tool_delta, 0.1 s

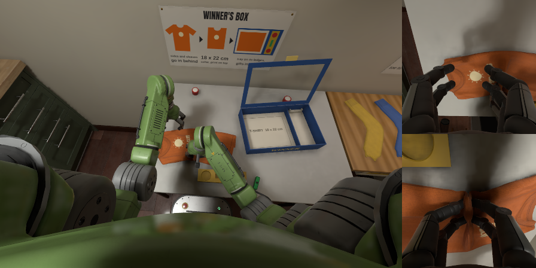R -31 772 274, -19 98 12, -98 -19 4, 3, tips 19 -10 144, 18 9 144, -18 9 144, -18 -9 144. L -136 679 385, 0 100 0, 100 0 -8, 55, tips 18 36 147, 18 -35 147, -18 -35 147, -18 35 147. Base. Camera 792, 0 90 44, 100 0 0

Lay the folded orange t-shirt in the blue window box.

R500500498492495500497t500527483i500461472m500461471r500539471 L500524504500500500501t500500500i500500500m500500500r500500500 B500500500
